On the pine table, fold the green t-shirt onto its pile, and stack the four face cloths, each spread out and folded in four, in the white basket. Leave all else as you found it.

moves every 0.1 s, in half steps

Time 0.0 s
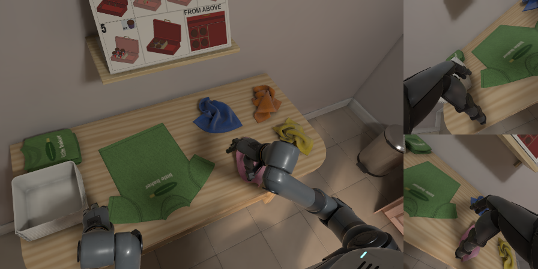C555 R555696361500600501453499589096t517487622i529606624m506607625r482607621e633707324 L454713307500600500547499411096t517513622i529394623m506393625r482393621e484716215

Lm500501500r500501500
R493506499t500503501i500499501m500499500r500498500 L505504504t500498501i500501501r500502500
R482518501500498500500t500509503i500495502m500497501r500495500 L511510515t500491503i500505502m500503501r500505500
R471528502500494500500t500504501i500496501m500495500 L518516524t500495501i500504501m500505500
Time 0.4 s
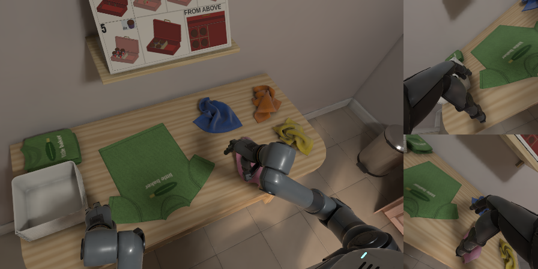C555 R552698361500600501452499588096t517492623i529603624m506605625r482603621e633707324 L456714308500600499547499412095t517508623i529397624m506395625r482397621e484716215

R463534503500494500500t500503501i500496501r500496500 L522520531500498500500t500493502i499507502m500503500r501507500
R456540504500494500500t500503500i500495500m500496499r500495500 L527524535t500485503i499512502m500506500
R452546504500492500500t500504500i500495500m500495500 L531528538500498500500t500497500i500504500m500503500
R451550503498492501500t500505500m500495500r500495500 L532530540i500501499m500504500r500505500
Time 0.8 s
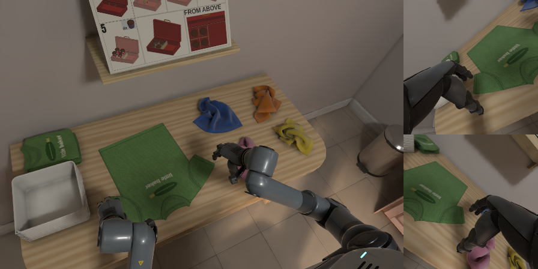C555 R543707362501600500448500585085t517497624i528597625m506599624r483598621e630708324 L462720316500600499548499412079t517499625i528406626m506401625r483402621e485717219

R448552502499492503500t500504500i500496500m500494500r500495500 L533530541503498501500t500504498i500499499m500505500r500505500
R446552503501492502500t500504500i500496500m500490500r500495500 L533532541t500496499i499506499m500510500r500505500
R449552504500492500500t500504500i500495500m500495500r500495500 L532532540500498500500t500497500i500504500m500510500r500505500
R454550503500492500500t500509500i499491500m500495500r500495500 L528532537500498500500t500493500i499507500m500510500r500505500
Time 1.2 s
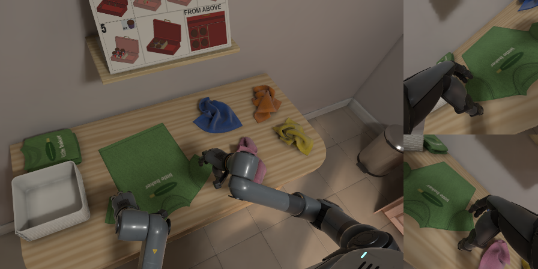C555 R532719363501600500443500582073t517502624i528592625m506591625r483592621e625709324 L469726325500600499549500413071t517498624i528409625m506411625r483409621e488718224

R457550501499494503500t500504500i500495500m500495500r500495500 L526530534t500497500m500505500r500505500
R464546502499496503500t500503500i500496500r500495500 L523528528t500492500m500505500r500505500
R473540501t500503500i500496500m500495500r500495500 L517526522t500497500i500503500m500504500r500505500
R481536499m500495500r500495500 L512524514i500503500m500504500r500505500
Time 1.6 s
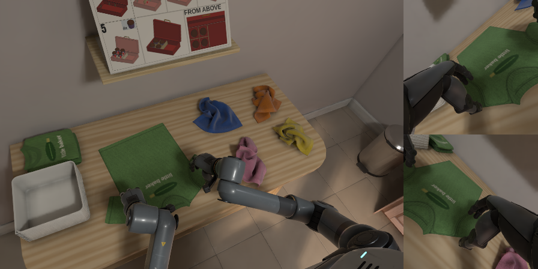C555 R524729363500600500440500580062t517507624i527585625m506585625r484586621e622710323 L473732331500600500549500413060t517492624i527414625m506417625r484415621e490719227

R486536499t500503500i500496500m500495500r500495500 L509524508t500498500i500503500m500503500r500505500
R489534501t500503500i500495500m500495500r500495500 L507524508i500504500m500503500r500504500
R491532500t499503500m500496500r500496500 L506522506m500503500r500504500
R493532499t499504500i500497500r500497500 L506522506t500497500i500504500
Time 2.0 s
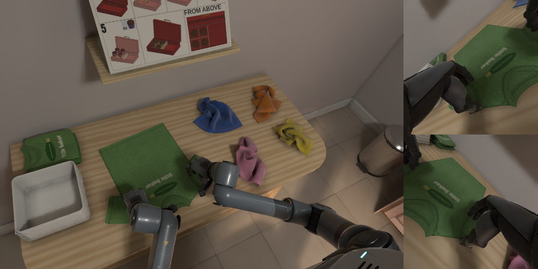C555 R522736363500600500440500580053t517510624i527580625m506580625r484580621e621712321 L475737332500600500549500413054t517490624i527418625m506420625r484420621e491720227

R495530498i500498500m500498500r500498500 L505520504i500504500m500502500r500502500
R495524498t500504500 L504516502t500497500
R495518498t500501500r500499500 L504512502t500496500
R497512499t501507499i500495499m500498499 L501508502
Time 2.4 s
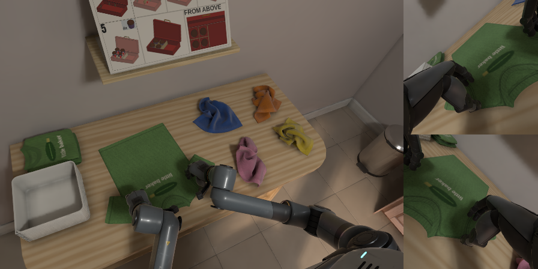C555 R521741363500600500440500580048t517513624i526578625m506578625r485579621e621712320 L475741333500600500549500413048t517487624i526422625m506422625r485421621e492720226

Rt500502500i500499500m500499500 Lt500496499i500503499m500502499
Rt500505500i500498500m500499500 Lt499499500i500500499m500500499
Rt500499500i500502500m500501500
Rm500501500 Lm500499500
R500502500 L500502500
R500504500 L500504500
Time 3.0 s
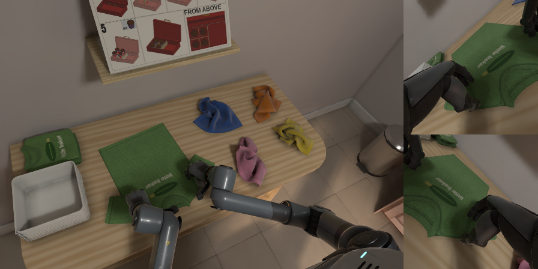C555 R521741363500600500440500580045t517516624i526577624m506578624r485579621e621713319 L475741333500600500549500413046t516485624i526422624m506422624r485421621e492720226

R500506500500498500500 L500506500
R500506500 L500508500
R500506500 L500508500
R500506500 L502506499
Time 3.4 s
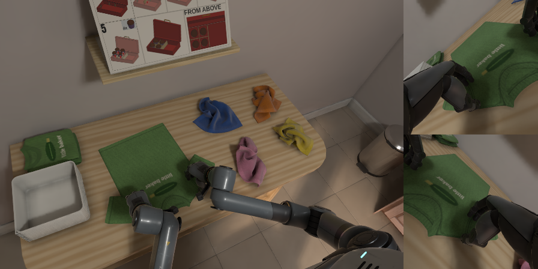C555 R521743363500600500440500580046t517516623i526578624m506578624r485579621e621713319 L475743333500600500549500413046t516485624i526422624m506422624r485421621e492720226

R500506500 L502506499
R500506500 L500506500
R500508500 L500506500
R500508500 L500506500
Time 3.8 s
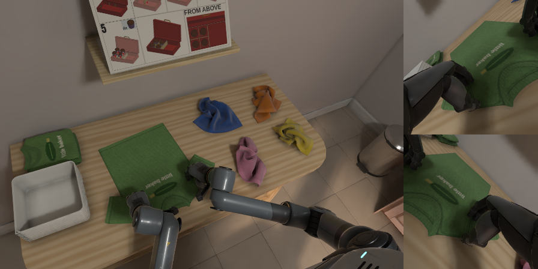C555 R521744363500600500440500580046t517516623i526578624m506578624r485579621e621713319 L475744333500600500549500413046t516485624i526422624m506422624r485421621e493721225

R500506500 L500508500
R500506500 L500508500
R500506500 L500506500
R500506500t500501500 L500506500t500499499
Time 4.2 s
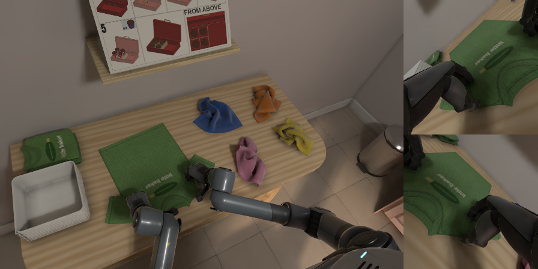C555 R521746363500600500440500580046t517516623i526578624m506578624r485579621e621713318 L475746333500600500549500413046t516485624i526422624m506422624r485421621e493721225

R500506500t500503500i500499500r500495500 L500506500t501495499i500501500r500505500
R502508499t500508499i500496500m500498500r501494500 L500506500t501488498i500505500m500502500
Rt501514498i499493499m500496499 L500508500t501482497i499509499m500505499
R500508500t501514498i499492499m500495500r500497500 Lt501483497i499510499m500506499r500503500
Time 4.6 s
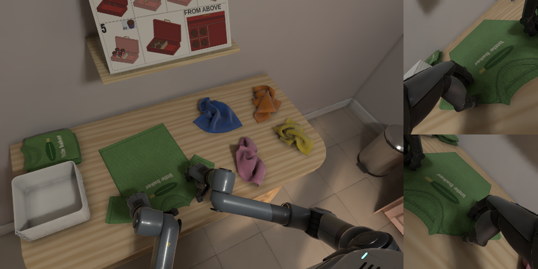C555 R521746363500600500440499580036t517523623i526575624m506576624r485573621e621713318 L475746333500600501549501413034t517475622i526425624m506424624r485426621e493721225

R500508500t500508499r500497500 Lt501491499m500505500r500504500
R502508499t500501500i500497500r500496500 Lt500499500i500504500r500505500
Rt499497501m500498501r500495500 L499508498t499504502m500502501r500505500
Rt500496501 Lt499505502i500501501m500502501r500505500
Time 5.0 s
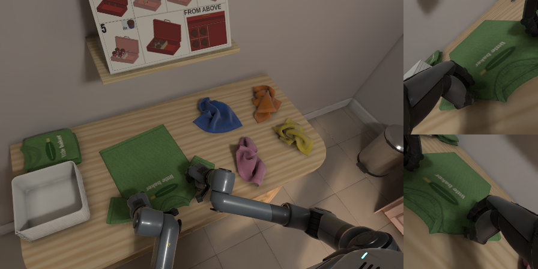C555 R521746363499600501440499580026t517529622i526570624m506573624r485569621e621713318 L475746333500600501549501413021t518468621i526431624m506428624r485431621e493721225

R502510499t500496501i500500501r500499500 Lt499505502i500500501r500502500
Rt500495501i500502501m500501501r500503500 Lt500507501i500498501m500499501r500497500
Rt499493501i500504501m500502501r499506500 Lt500510501i500495500m500497500r499493500
Rt499493501r499506500 Lt500510500m500496500r499493500
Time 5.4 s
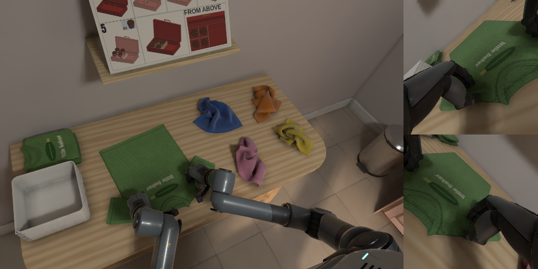C555 R521746363499600501440499580030t517525623i526570624m506572624r485570621e621713318 L475746333500600501549501413027t517473623i526430624m506429624r485430621e493721225

R501510502t500493500i500504500m500502500 Lt500509500i501494500
R501510502i500504500m500503500 Lt499508501m500497501
Rt500495500i500504500 L500508500t499507501i500496501m500497501
Rt500498501i500503501m500502501r500499500 Lt500504501m500498501r500501500
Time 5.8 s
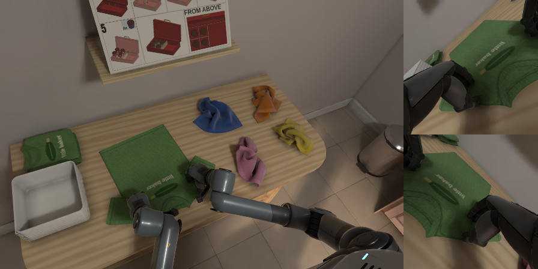C555 R521746363499600500440499580038t517519623i526573624m506573624r485574621e621713318 L475746333500600501549501413038t517481623i526426624m506426624r485426621e493721225

Rt500504500i500500501m500500501r500495500 Lt500497500i500500501m500500501r500505500
Rt501512498i500495499m500498500 L498508501t501488498i500505499m500503499
Rt501520496i499490498m500495499r500495500 Lt502480496i499509498m500505499
R501508502m500495499 Lt502480496i499511498m500506499r500503500
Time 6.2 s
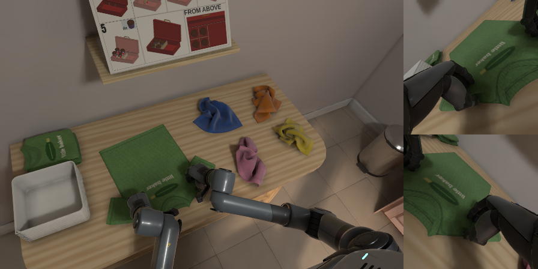C555 R521746363499600500440499580025t518529622i526569624m506572624r485569621e621713318 L475746333500600501549501413026t517472622i526429624m506428624r485430621e493721225

R502508499t501514496i499491498m500494499r500497500 Lt502482495i499511498m500507499r500503500
Rt500505499i500495499m500496500r500496500 Lt500491498r500504500
Rt500501500i500497500m500497500r500496500 L501506497t500496499i500505499m500505499r500504500
Rt499496502i500500501m500499501r500496500 L499508498t499503502i500502501m500503501r500505500
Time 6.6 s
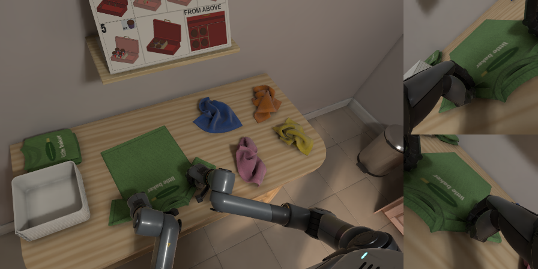C555 R521746363500600500440499580007t518540619i525562622m506566623r486565621e621713318 L475747333500600501549501413004t519457619i525438622m506435623r486434621e493721225

R501508502t499495502i500501501r500497500 Lt499506503i500500501m500501501
Rt499494502r500497500 Lt499507503i500498501r500503500
R502510499t500494502i500502501m500500501 Lt499506502i500498501m500501501r500503500
Rt500495502i500503501 Lt499505502r500503500
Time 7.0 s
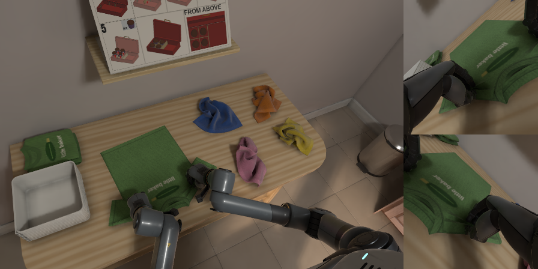C555 R521746363499600500440499580011t517535621i525562623m506565623r486561621e621713318 L475746333500600501549501413008t518462621i525438623m506436623r486438621e493721225

Rt500495501 Lt499505502i500498501m500500501r500501500
Rt499495501i500503501m500501501r500503500 Lt499507502i500497501m500498501r500497500
R501510502t499493501i500504501m500502501r500505500 Lt500509502i500496501m500497501r499494500
Rr500505500 Li500496501m500496501r499494500
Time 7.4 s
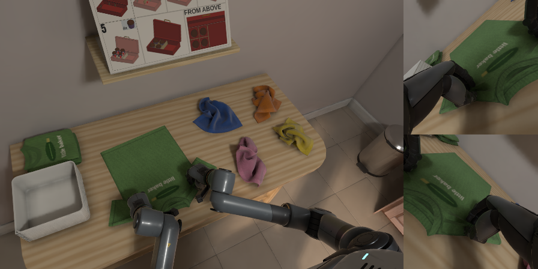C555 R521746363499600500440499580016t517532622i525563623m506565624r486563621e621713318 L475746333500600501549501413012t517465622i525437624m506436624r486437621e493721225

Rt500494501i500504501 Lt500510501i500495501
Rt500495501i500504501r500502500 L499508498t499509501m500497501
R501510502t500495502i500505502m500502502 Lt499509501i500496501m500497500
Rr500499500 Lt499505501m500499500r500501500
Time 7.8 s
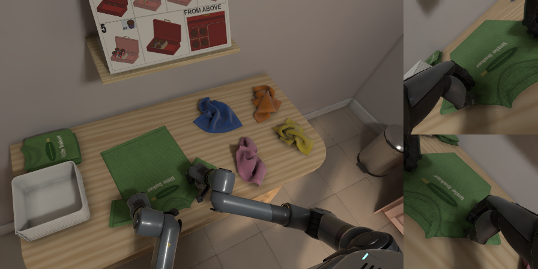C555 R521746363499600500440499580021t517528623i525565624m506565624r486567621e621713318 L476746333500600501549501413022t517473623i525434624m506434624r486433621e493721225

Rt500503500i500501500m500501500r500495500 L498510501t500498500i500501500m500501500r500505500
R501510502t501514497i499493498m500497499r501493500 Lt501489498i500505499m500504500r501506500
R501510502t502520494i499489497m500494498 L498508501t502481495i499509497m500506498
Rt501515496i499492498m500495499 Lt502480494i499510497m500506498
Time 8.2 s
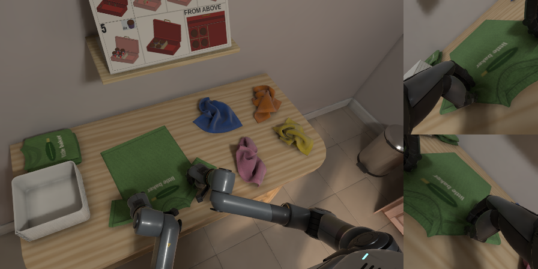C555 R521746363500600500440500580008t518537622i525561623m506563623r486561621e621713318 L476746333500600500549500413011t518465622i525438624m506437624r486439621e493721225

Rt501513495i499492498m500495499r500498500 Lt502482493i499511497m500506498r500502500
Rt501507498r500498500 L499506498t501489496
Rt500504499i500496499m500498500 Lt501492498i499507499m500503500r500502500
R502508499t500501500i500497499r500498500 Lt500496499i500505499r500502500
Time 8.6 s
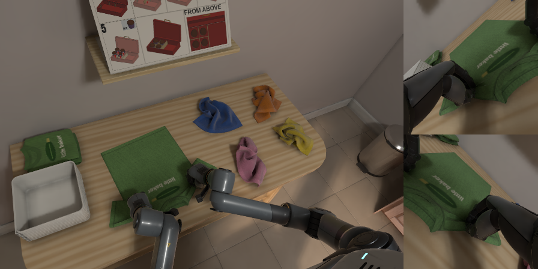C555 R521746363500600500440500580000t518543620i525558623m506560623r486558621e621713318 L475746333500600501549501413000t518456620i525441623m506441623r486441621e493721225

R502510499t500499501i500499500m500499501r500498500 L499508498t500499500i500504499r500503500
Rt500496502i500500501m500500501 L499510498t500501501i500503500m500501501r500503500
Rt500501500i500498500m500499500 Lt500502501i500502500r500502500
Rt500501500m500499500r500499500 Lt499509503i500497501m500498501r500498500
Rt500508497i500494498m500496499r500499500 L499510498t499504502i500499501m500499501r500501500
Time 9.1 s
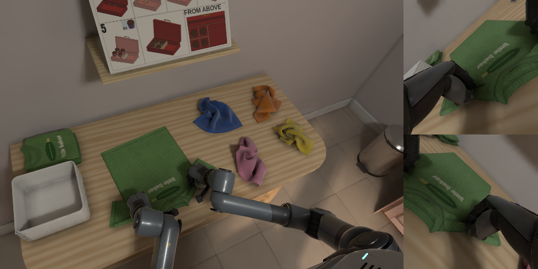C555 R521746363499600500440499580001t518541621i525558623m506560623r487556621e621713318 L475746333500600501549501413001t518459621i525442624m506441624r487443621e493721225

Rt501509497 Lt500498500i500502500m500501500
Rr500499500 Lt501491497i500505498m500503499
L499508498r500502500
Rt502516493i499489496m500495498r500499500 Lt501487495i499508497m500504498
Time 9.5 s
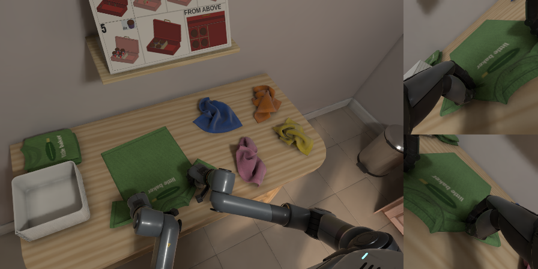C555 R521746363499600500440499580000t518542621i524557623m506558623r487555621e621713318 L476746333500600501549501413000t517458621i525442623m506442623r487445621e493721225

Rt502519491i499487495m500494498 Lt502485494i499510497m500505499
Rt503525487i499484493m500492497 L497508499t504475488i499516494m500508497
Rt504526486i499483493m500491497 Lt504474486i499517493
Rt504526486r500499500 Lt504473485i498518492m500509496r500501500
Rt504526486i499482492 Lt505473485i498519492
R503510501t504526486i498481492m500491496r500498500 Lt505473485
Lr500501500
Lt505472485m500509496
Rt505526486m500490496r500499500 Lr500501500
Li498519492m500510496
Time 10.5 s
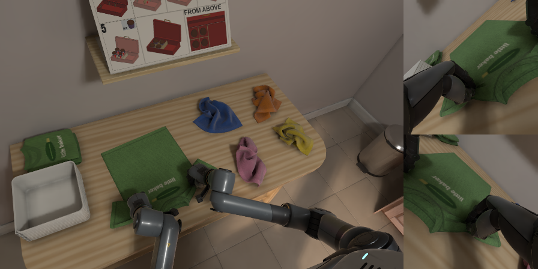C555 R521746363499600500440499580000t517544621i524557624m506556624r487552621e621713318 L475746333500600501549501413000t517456621i524443624m506444624r487447621e493721225

R501510502i498480492 Li498520491r500501500
Rt505527485i498480491r500499500 Lt505472484
R503510501m500490495 Lt505471484r500501500
Rt505528485r500499500
R503504501i498480491 L499504498
R503496501499502498500 L499496498
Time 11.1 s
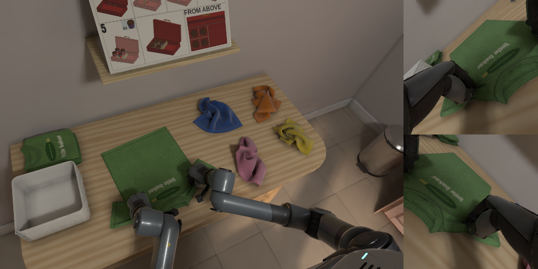C555 R521746363500600500440500580000t517545621i524557624m506556624r487551621e621713318 L476746333500600500549500413000t517456621i524443624m506444624r487448621e493721225

R504486500 L499484498
R503474498m500492496r500499500 L500472500
R503466498500502500500i498479490m500493497 L502464499498500501500
R505462497499502498500 L502460499
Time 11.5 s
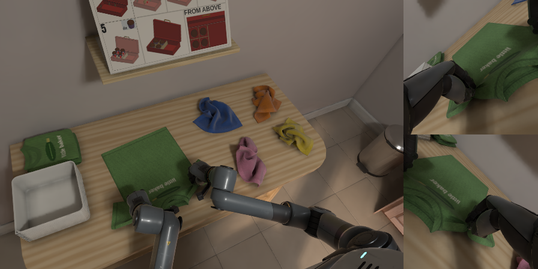C555 R522740363500600500441500581000t516548620i524557625m506552622r487551621e621713319 L476740333500600500549500413000t516456621i524443624m506444624r487448621e492721226

R504460495499502498500i498478490 L499460498
R502460496m500493497 L499460498499502498500
R504460495 L501458497
R506458494500502500500t505525486r500499500 L502456496
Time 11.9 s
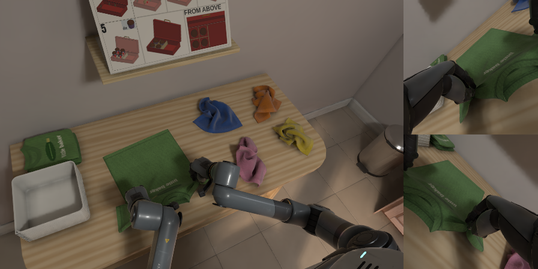C555 R522731362500600499442501581000t516548620i524557625m506551623r487550621e620712320 L476731332500600499549499413000t516456621i524443624m506444624r487448621e491720229

R508454493 L504454495
R508450491 L506450494500502500500
R510448490 L505448493
R510446490501502497500i498477490 L507446492500502500500
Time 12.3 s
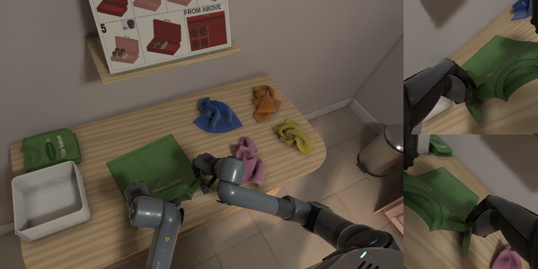C555 R524720360500600500443501582000t516549620i524557625m506551623r487549621e618711322 L477720331500600499548499412000t516456621i524443624m506444624r487448621e489719233

R511446487m500493496 L508446491
R511444487e490488515 L508444491498502501500
R513444486m500492496r500499500e490488515 L507442489498502501500
R513444486500502500500m500491496e486490515 L510442490500504500500
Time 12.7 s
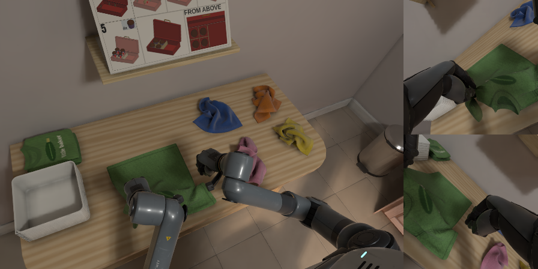C555 R527708357501600500443501582000t516551619i524553624m506553623r487549621e616709325 L478708329500600499546499411000t516456621i524443624m506444624r487448621e487717238

R511448487 L510448490
R505468493r500503500 L505468493
R501490497 L502490499
hold
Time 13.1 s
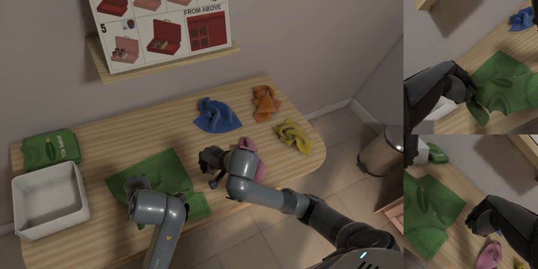C555 R528702355501600500444501583000t516551619i524553624m506553623r487551621e614708327 L480702328500600499545499411000t516456621i524443624m506444624r487448621e486716242

R500500500t505521487i499482491m500492496 L500500500
Rt503514492i499487494m500494498
Rt502506496i499491497m500497499
Rt501499499i500496499m500499501
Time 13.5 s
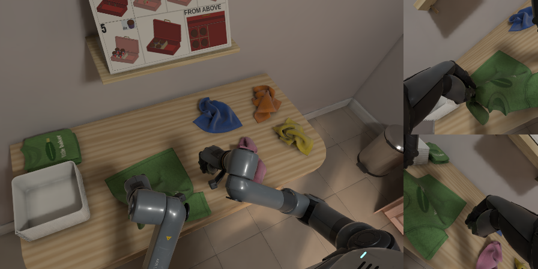C555 R528702355501600500444501583000t516549619i524554625m506552624r487552621e613708327 L480702328500600499545499411000t516456621i524443624m506444624r487448621e486716243

Rt500492502i500501501m500502502
Rt499492502
Rt499493501m500503501
hold
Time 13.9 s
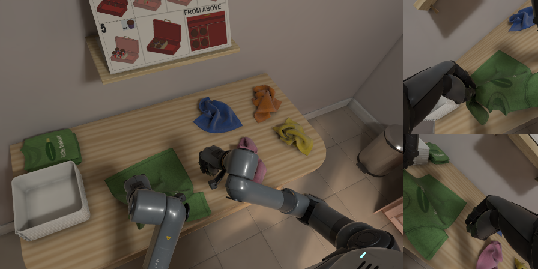C555 R528702355501600500444501583000t515541621i524555626m506555625r487552621e613708327 L480702328500600499545499411000t516456621i524443624m506444624r487448621e486716243

Rt501508497i500494498m500497499
Rt504523490i499486493m500493496
Rt500492502i500499500m500499500
Rt500492503m500499500
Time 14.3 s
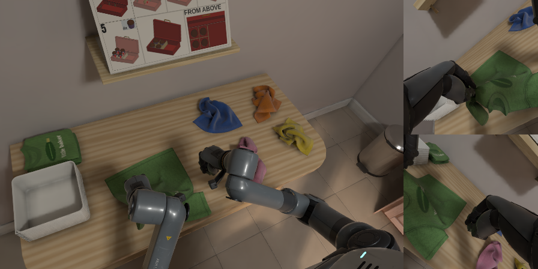C555 R528702355501600500444501583000t515543620i524553625m506553625r487552621e613708327 L479702328500600499545499411000t516456621i524443624m506444624r487448621e486716243

Rt500489503i500504501m500504501r500504500
R499506498t501495502i501506500r499505500 L499502498
R497512495i500505500m500504500 L495506496
R497520490500502500500t501497501i500505500m500504500r500505500 L491512492
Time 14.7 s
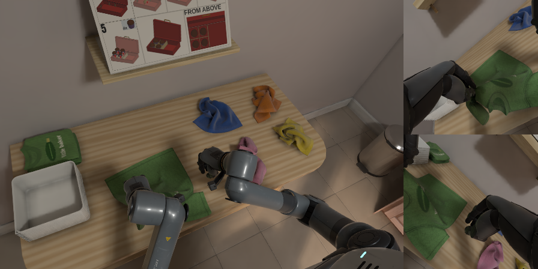C555 R527704355501600500444501583006t516535623i524558625m506557625r487556621e614708326 L479703327500600499545499411000t516456621i524443624m506444624r487448621e486716242

R496526489t500498500i500502500 L490516490
R495530487501502502500t500495501i500505500m500506500r499506500 L488516491
R494534485t500499501i500501500m500501500r500502500 L487518489
R494536485500502500500t501495500i501506499m500506499r499506500 L486522487
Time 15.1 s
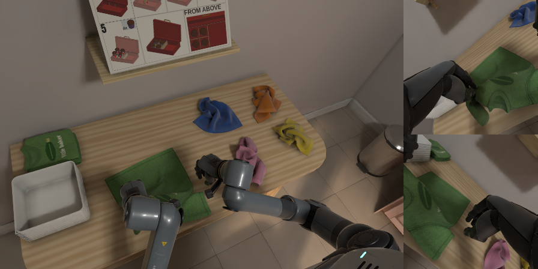C555 R526711352500600500445500584013t516532624i525561625m506561625r486561621e616710323 L476707325500600499545499411000t516456621i524443624m506444624r487448621e487717237

R491534484500502500500t501500500i500500499m500500499r500501500 L483522487
R491534484500502500500t501495500i501505500m500506500r499506500 L482524485
R491534484500502500500t500499500i500501500m500501500r500501500 L482524485501498502500
R491532484t500493500i501507500m500507500r499506500 L483524487
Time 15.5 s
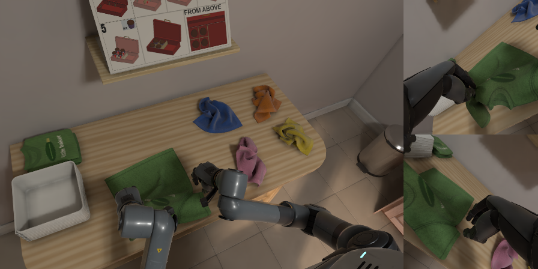C555 R524719349501600500446500584020t517529624i525565624m506566625r486566621e617712320 L472712322499600499546500411000t516456621i524443624m506444624r487448621e488719231

R489528485500502500500t500499500i500502500m500501500r500501500 L482524485
R487524485t500494500i501506500m500505500r500505500 L482526485
R484520484500502500500t500499500i500501500m500501500r500501500 L482526485
R481518483t500493500i501506500m500506500r499506500 L482526485
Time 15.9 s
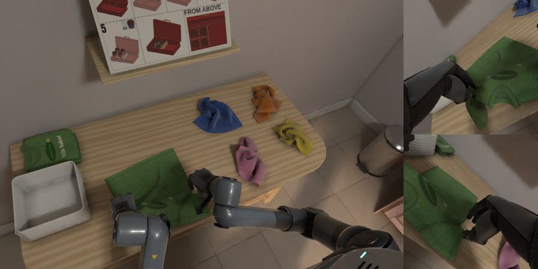C555 R521724345501600500448500585029t517524624i526570624m506570625r485570621e616714318 L469718319499600499546500411000t516456621i524443624m506444624r487448621e489719224

R478520482501502502500t500499500i500501500m500502500r500501500 L482524485
R478520482t500494500i500505500m500506500r499506500 L483524487
R478518481500502500500t500499500i500501500m500501500r500501500 L483524487502498499500
R476516482t500494500i501506500m500506500r499506500 L486520487
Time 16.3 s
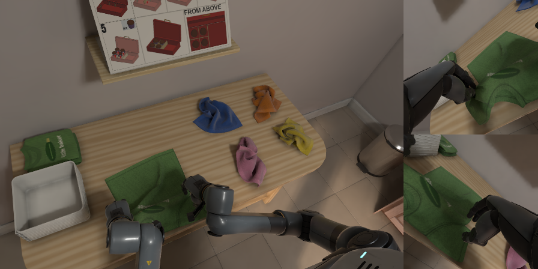C555 R516728341500600500449500586038t517520624i526574625m506574625r485574621e613715316 L465723316500600500547500412000t516456621i524443624m506444624r487448621e491720219

R476516482500502500500t500499500i500501500m500501500r500501500 L487520489
R477514483t500494500i501505500m500505500r499506500 L487518489
R479512484500502500500t500499500i500500501m500501500r500501500 L490516490
R483508487t500494500i501506500m500505500r499506500e487498501 L492512493
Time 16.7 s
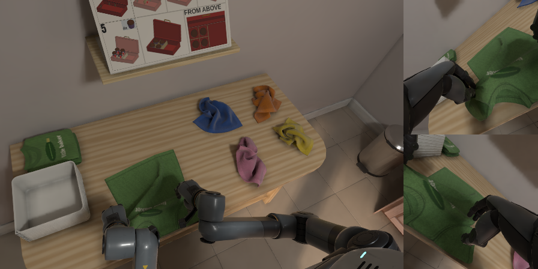C555 R511731338500600500450500587046t517516624i526578625m506578625r485578621e609715315 L462727314500600500547500412000t516456621i524443624m506444624r487448621e492720215

R487508489t500493500i501507500m500507500r499507500 L493510495
R493506495t500493500 L495506496
hold
hold
hold
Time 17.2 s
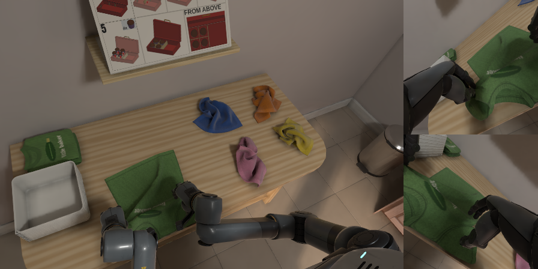C555 R510732337500600500450500587059t517509624i527585625m506585625r484585621e607715315 L461728313500600500547500412000t516456621i524443624m506444624r487448621e492719214

R497506495
R493512492
R490518490498498501500
R489522488498496501500
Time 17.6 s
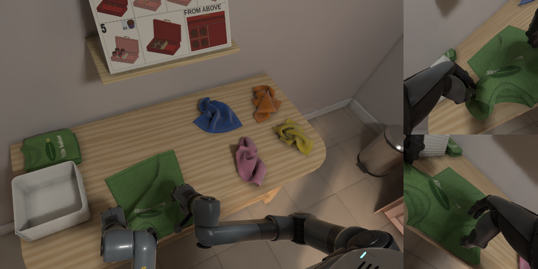C555 R508735335500600500449500586059t517509624i527585625m506585625r484585621e607715314 L461728313500600500547500412000t516456621i524443624m506444624r487448621e492719214

R489526488500494500500
R487526489
R489524488500496500500
R489522488500496500500
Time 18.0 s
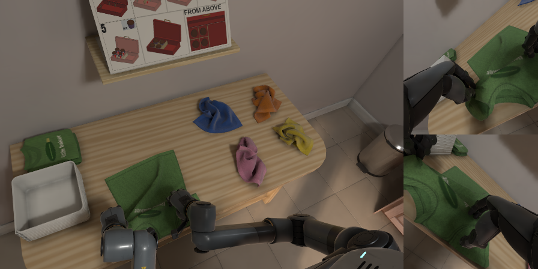C555 R506740332500600500446500584059t517509624i527585625m506585625r484585621e606716313 L461728313500600500547500412000t516456621i524443624m506444624r487448621e492719214

R490518490498496501500
R492514493
hold
R499502498
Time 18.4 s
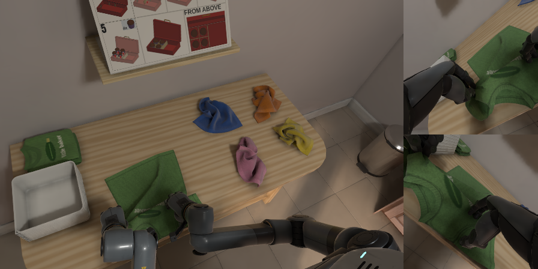C555 R504743331500600499445501583059t517509624i527585625m506585625r484585621e606716312 L461728313500600500547500412000t516456621i524443624m506444624r487448621e492719214

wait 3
R500502500
R500506500
R500508500
R500508500
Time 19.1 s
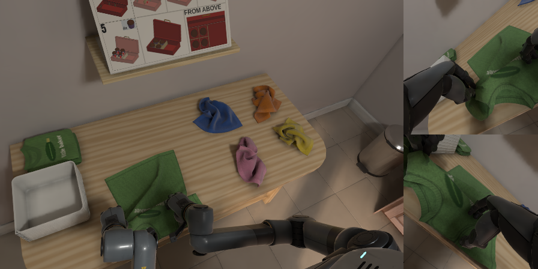C555 R504744331500600499445501583059t517509624i527585625m506585625r484585621e606716312 L461728313500600500547500412000t516456621i524443624m506444624r487448621e492719214

R500508500
R502508499
R502506499
R500506500
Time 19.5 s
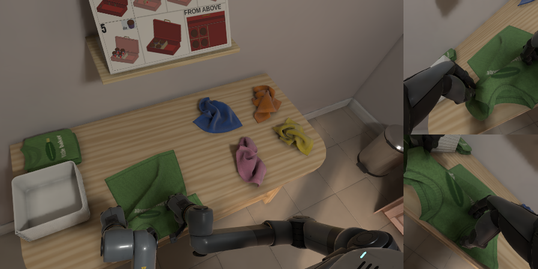C555 R504745331500600499445501583059t517509624i527585625m506585625r484585621e607717312 L461728313500600500547500412000t516456621i524443624m506444624r487448621e492719214

R500508500
R500508500t500502500i500498500m500498500r500498500
R500510500t500506500m500499500r501494500
Rt501510500i500496500m500498500
